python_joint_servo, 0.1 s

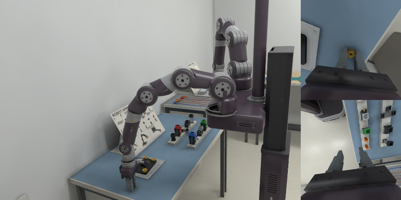R joints 52 13 37 114 0 16 39, 235 -414 254, 0 1 -100, 100 -4 0, 48. L joints 23 74 26 60 0 20 -11, 451 353 15, -1 0 -100, -20 98 0, 23. Torso joints 778. Base. Camera -199 1181 762, 50 -82 -29, -86 -50 -8
right.servo_j([0.916, 0.232, 0.651, 1.993, 0.008, 0.272, 0.686])
right.gripper.move(0.048)
left.servo_j([0.397, 1.293, 0.458, 1.051, -0.003, 0.349, -0.194])
left.gripper.move(0.023)
torso.move(0.778)
base.move(0.000, 0.000, 0.000)

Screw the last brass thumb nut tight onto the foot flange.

right.servo_j([0.916, 0.232, 0.652, 1.993, 0.008, 0.272, 0.685])
left.servo_j([0.396, 1.262, 0.465, 1.074, -0.004, 0.350, -0.193])
left.gripper.move(0.007)
